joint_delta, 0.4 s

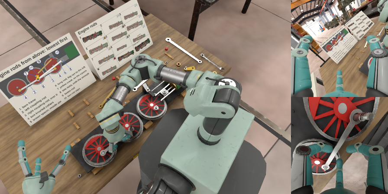R joints 79 2 -91 106 -136 114 79, 357 70 66, -5 -3 -100, -97 22 4, 39, tips 0 -27 132, 23 14 132, -24 14 133. L joints 19 32 35 123 -115 99 -144, 459 308 318, 68 -73 -7, -74 -68 -1, 142, tips 0 82 147, 71 -41 147, -71 -41 147. Torso joints 367. Base. Camera 21 327 1071, 31 -44 -84, -82 -57 0

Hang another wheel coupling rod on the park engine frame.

R588537559536576553472503t500498500i502501500m500500499 L500500500501500500500500 B500500500
